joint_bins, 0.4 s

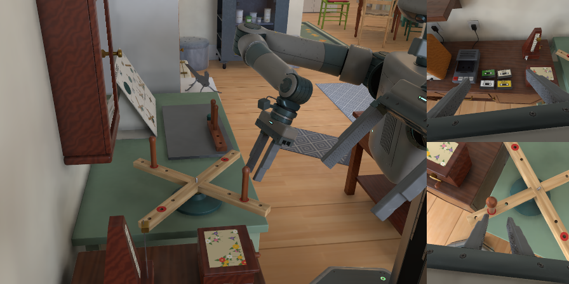R joints 100 17 -97 133 -112 81 93, 475 36 139, 39 19 -90, 44 -90 0, 42. L joints 62 111 -14 139 100 -88 -123, 360 499 407, 65 20 -73, 31 -95 2, 128. Torso joints 581. Base. Camera 555 1034 743, 3 -89 -46, -100 -4 1

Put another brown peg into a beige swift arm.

139 172 129 144 138 130 123 83 129 128 127 128 128 128 128 255 128 128 128 128
